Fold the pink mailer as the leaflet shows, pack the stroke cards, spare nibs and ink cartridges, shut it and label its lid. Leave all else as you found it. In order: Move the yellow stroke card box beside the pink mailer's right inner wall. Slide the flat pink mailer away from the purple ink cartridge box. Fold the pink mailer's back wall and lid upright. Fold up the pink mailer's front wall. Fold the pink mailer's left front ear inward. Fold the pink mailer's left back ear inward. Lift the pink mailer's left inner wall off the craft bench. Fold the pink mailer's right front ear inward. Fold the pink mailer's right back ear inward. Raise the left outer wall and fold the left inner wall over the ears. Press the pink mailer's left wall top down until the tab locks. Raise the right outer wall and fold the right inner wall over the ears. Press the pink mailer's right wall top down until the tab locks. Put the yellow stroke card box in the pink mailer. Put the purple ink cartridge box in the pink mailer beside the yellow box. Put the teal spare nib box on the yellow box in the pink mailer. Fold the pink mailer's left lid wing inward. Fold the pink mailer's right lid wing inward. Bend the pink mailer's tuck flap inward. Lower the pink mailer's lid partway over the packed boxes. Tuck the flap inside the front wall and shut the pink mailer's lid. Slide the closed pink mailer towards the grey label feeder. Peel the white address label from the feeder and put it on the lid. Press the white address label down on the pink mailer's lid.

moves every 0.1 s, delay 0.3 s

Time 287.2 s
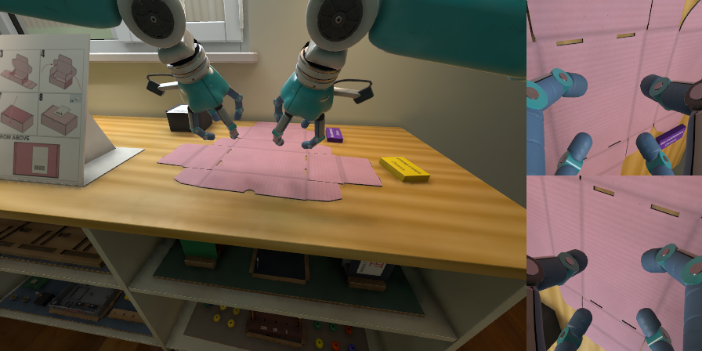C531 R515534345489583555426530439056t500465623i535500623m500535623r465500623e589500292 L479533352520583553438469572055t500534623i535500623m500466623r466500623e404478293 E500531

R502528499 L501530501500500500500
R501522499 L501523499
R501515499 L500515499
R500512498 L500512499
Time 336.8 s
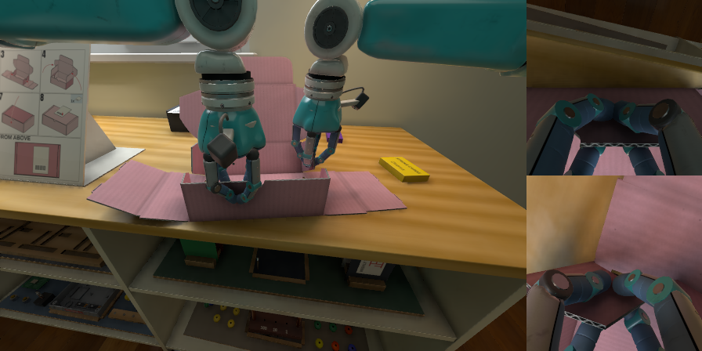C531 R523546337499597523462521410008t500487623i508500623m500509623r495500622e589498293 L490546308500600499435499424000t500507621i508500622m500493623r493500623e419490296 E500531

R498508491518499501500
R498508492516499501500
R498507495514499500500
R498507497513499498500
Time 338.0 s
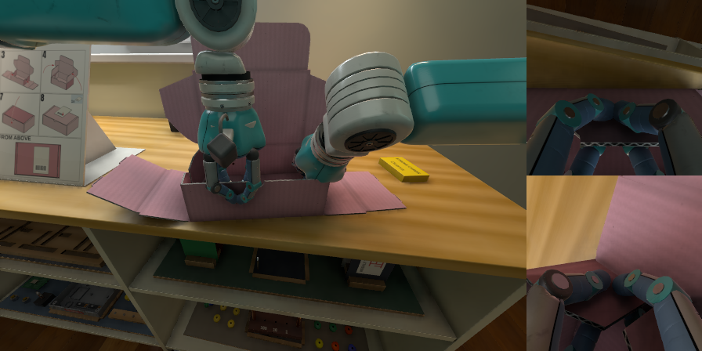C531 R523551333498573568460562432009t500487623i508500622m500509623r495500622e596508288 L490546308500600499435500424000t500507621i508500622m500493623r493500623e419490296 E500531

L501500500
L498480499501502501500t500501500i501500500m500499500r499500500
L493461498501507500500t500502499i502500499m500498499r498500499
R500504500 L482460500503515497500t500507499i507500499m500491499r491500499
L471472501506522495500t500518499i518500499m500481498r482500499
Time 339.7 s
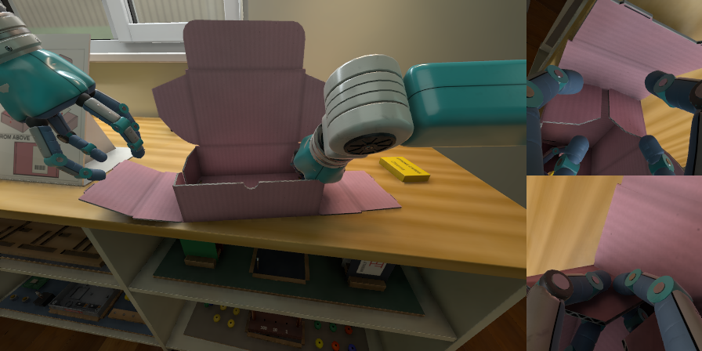C531 R522551333497572569461563433008t500487623i508500623m500509623r495500622e595508287 L442533315533591526410522538063t500538623i538500623m500461623r462500623e363475258 E500531

L472525504504510489500e493517482
L483533501501505493500e498526492
L501529500499502498500e503522504
L516516501499500502500e507512514
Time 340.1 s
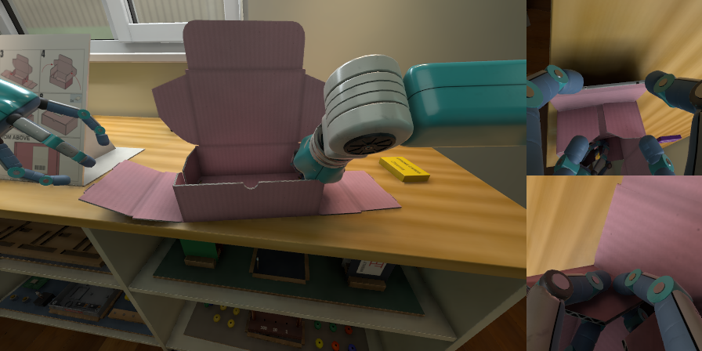C531 R522551333497572569461563433008t500487623i508500623m500509623r495500622e595508287 L427537318551582527428523565063t500538623i538500623m500461623r462500623e358475247 E500531

L522502501500500498500
L521492501501501491500
L520486501502501491500
L524482501502500497500m500497500
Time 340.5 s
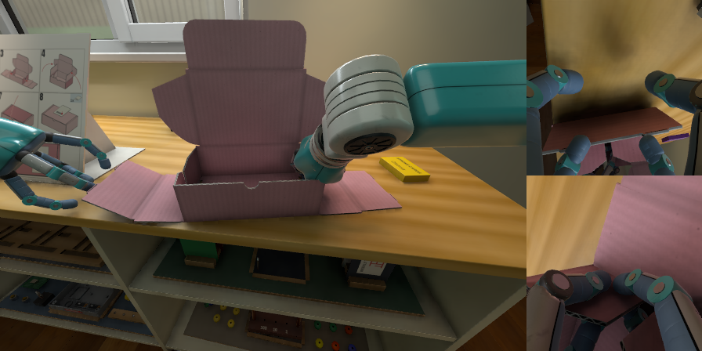C531 R522551333497572569461563432008t500487623i508500623m500509623r495500622e595508287 L427549319557579525432527568061t500538623i538500623m500463623r462500623e359484248 E500531

R502503500 L531480501502499502500
L536481501503498505500m500497501
L538480502502498507500m500497501
L538478502500499509500
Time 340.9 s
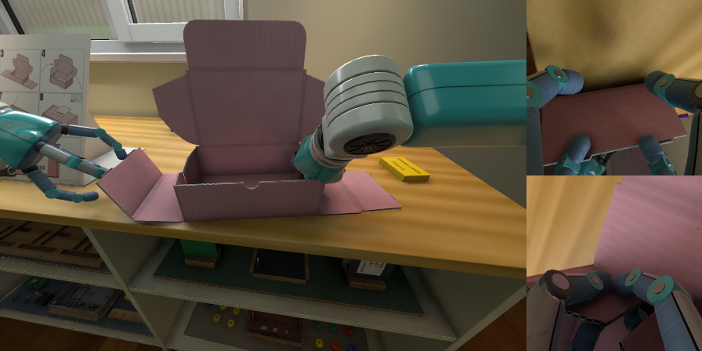C531 R522551333497572569461563433008t500487623i508500623m500509623r495500622e595508287 L437542319563573526435532569062t500538623i538500623m500462623r462500623e360485251 E500531

L539480503500499509500
L540485503500499507500
L539495502499499508500e532502537
L537506502498498512500m500497500
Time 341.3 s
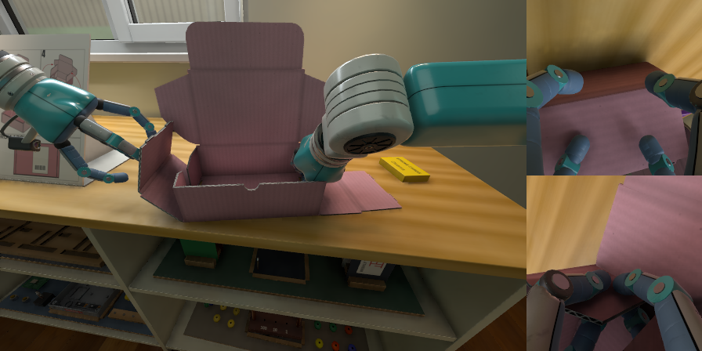C531 R522551333497572569461563433008t500487623i508500623m500509623r495500622e595508287 L453534321554579529431523568063t500538623i538500623m500462623r462500623e367483264 E500531

L529516501498498516500
L519524500499498519500
L509528499500496523500
L503527498502495526500t500499500m500499501r501500500
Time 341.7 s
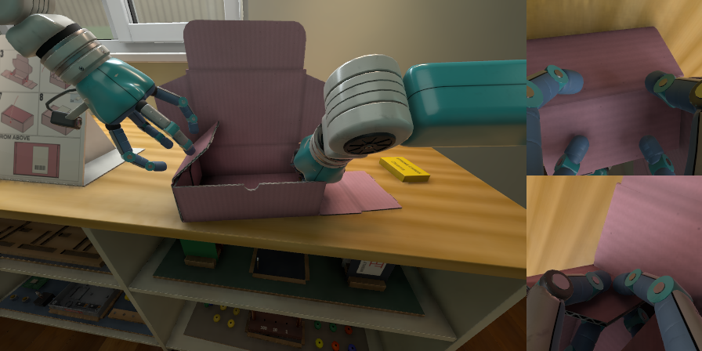C531 R522551333497573569461562432008t500487623i508500623m500509623r495500622e595508287 L469534322541587528426513567062t500538623i538500623m500462623r462500623e383484280 E500531

L500520500504496521500t500496500m500504500r505500500
L497510503505498512500
L496504505504499507500t500496500m500505500r505500500
L497503506504499505500t500501500m500505500r505500500
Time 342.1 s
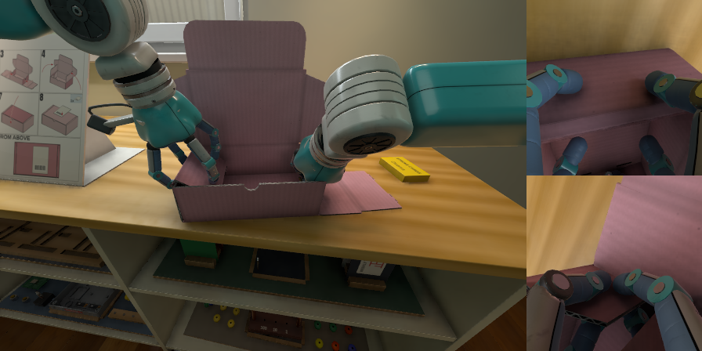C531 R522551333497573569461562432008t500488623i508500623m500509623r495500622e595508287 L472545322507595531423486562065t500538623i539500623m500459623r462500623e399486290 E500531

L498502506504499505500m500505500r504500500
L498502506504499506500m500505500r504500500
L498502506504499506500m500506500r504500500
L498502506505499506500r504500500
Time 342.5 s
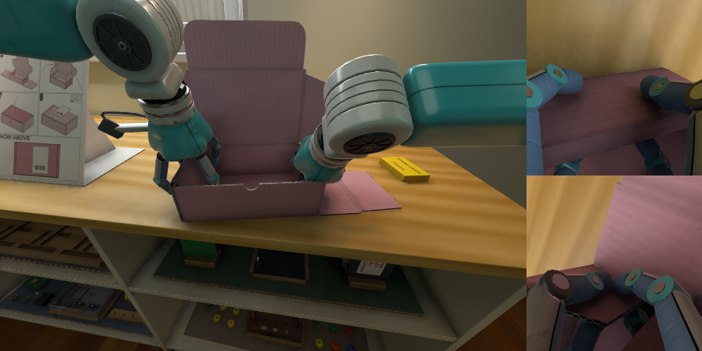C531 R522551333497573569461562432008t500488623i508500623m500509623r495500622e595508287 L470548324497593537424474559059t500535623i539500623m500462623r469500623e402486291 E500531

L498502506505499506500m500506499r504500500
L498501507504499505500m500506499r504500500
L498502506504499505500r504500500
L498502506505499506500r504500500
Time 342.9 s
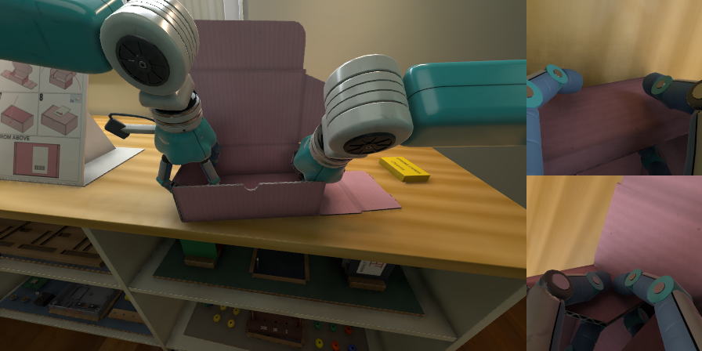C531 R522551333497573569461562432008t500488623i508500623m500509623r495500622e595508287 L469549327488590543426463556057t500536623i539500623m500465624r473500623e407486293 E500531

L499501505504499505500m500500499r504500500
L500501502502500502500m500499500r504500500
L499501501t500490498i485500497m500514496r512500495
L498502500501500500500i484500497m500516496r512500495
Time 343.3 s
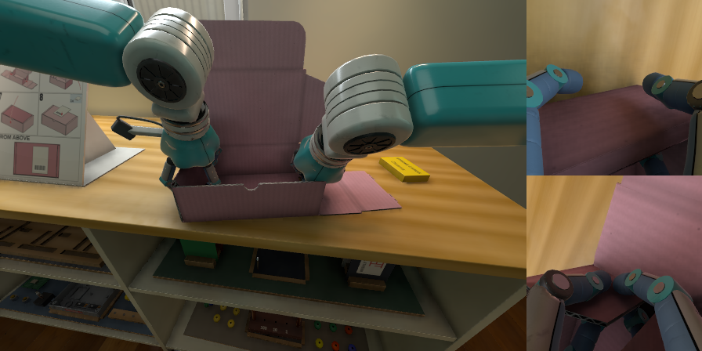C531 R522551333497573569461562432008t500488623i508500623m500509623r495500622e595508287 L469550330481586547428455553055t500536623i539500623m500467623r477500623e409486294 E500531

Lt500496500i494500499m500507499r505500498
L498501500501500500500t500501500i499500500m500504499r505500498
L498501500t500501500m500505498r506500497
L498502500501500501500t500498499i498500499m500506498r507500497
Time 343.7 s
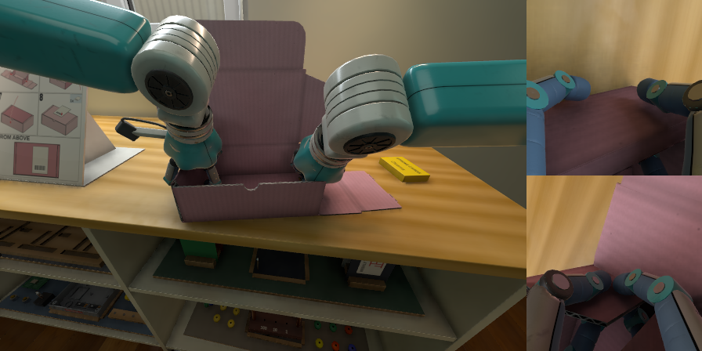C531 R522551333497573569461562432008t500488623i508500623m500509623r495500622e595508287 L469550330479584550429452552040t500528621i527500621m500475621r482500621e410487294 E500531

Lt500497499i496500499m500507498r508500497
L499501499500499500500t500497499i495500498m500507497r509500496
Lt500497499i495500499m500508497r510500496
L498500499t500497499i496500499m500509496r511500495
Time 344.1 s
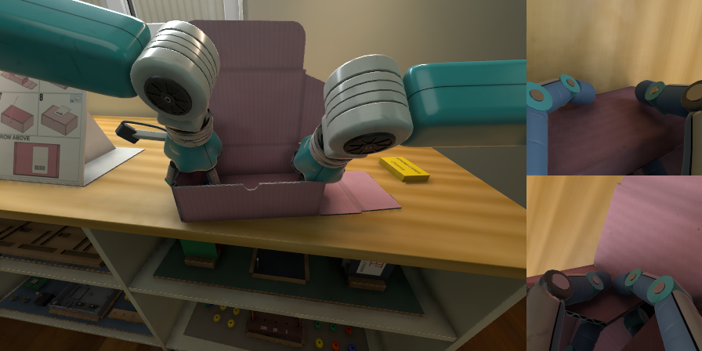C531 R522551333497573569461562432008t500488623i508500623m500509623r495500622e595508287 L469551331479583552430451551038t500528621i527500621m500476621r483500621e411487294 E500531

Lt500496499i495500499m500510496r512500494
L497500499i495500498m500511495r513500493
L496500500501500500500t500496499i494500498m500513495r514500493
L495499500t500496498i493500497m500514494r515500492
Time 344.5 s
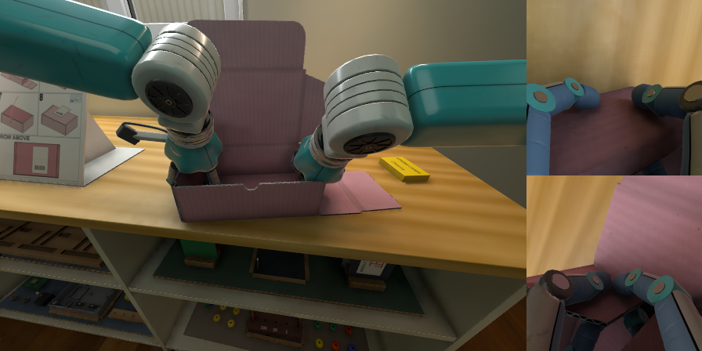C531 R522551333497573569461562432008t500488623i508500623m500509623r495500622e595508287 L469551331479583551429451551035t500526620i523500620m500477621r484500621e411487294 E500531

Ri481501487m499481488 L494499499501499501500t500495498i492500497r514500492
L493499500t500495498m500510495r514500492
L494499500t500495498i491500496m500510495r515500491
L494499500501500500500t500495497m500510494r515500490
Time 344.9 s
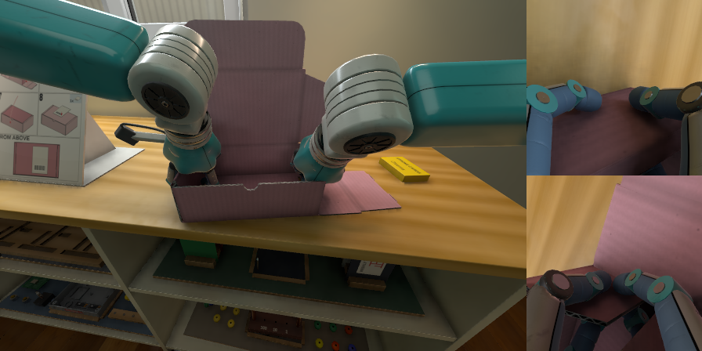C531 R522551333497573569461562432008t500488623i509500623m500509623r495500622e595508287 L468551331480583552429451551026t500523620i521500619m500483619r487500620e410487294 E500531

Lt500494497i490500495m500510494r516500489
Li489500495m500511494r516500489
Lt500493497i488500494m500511494r517500488
Li488500494m500511494r518500488
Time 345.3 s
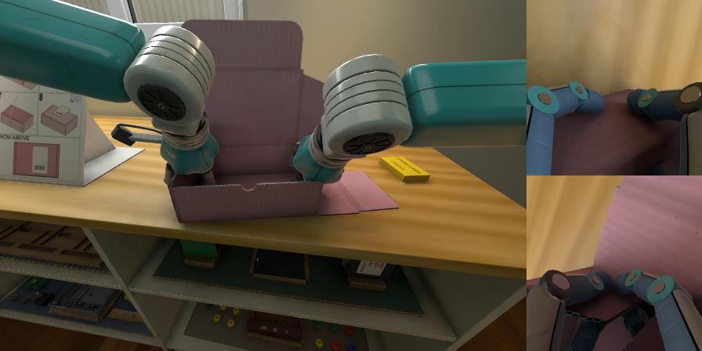C531 R521551333496573569461562432007t500488623i509500623m500508623r494500622e595508287 L467551331479582553429450550021t500521619i519500618m500486617r489500619e409487293 E500531

Lt500492496i487500493m500512493r518500487
Rt500511494i480501487m499482489r519501487 Lt500492496i486500492m500512492r519500486
Ri480501487m499482489r519501487 Lt500491496i485500492m500513492r519500485
Ri480501487m499482489r519501487 Lt500490495i484500491m500514491r520500484
